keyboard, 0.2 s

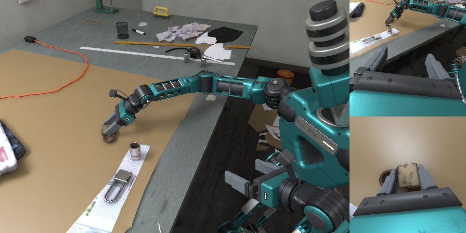R -265 698 824, -73 66 -17, -24 -1 97, 49. L 181 521 448, -50 39 78, 86 12 49, 94. Camera 720, 0 61 79, 100 -1 0

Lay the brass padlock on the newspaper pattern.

R> x14
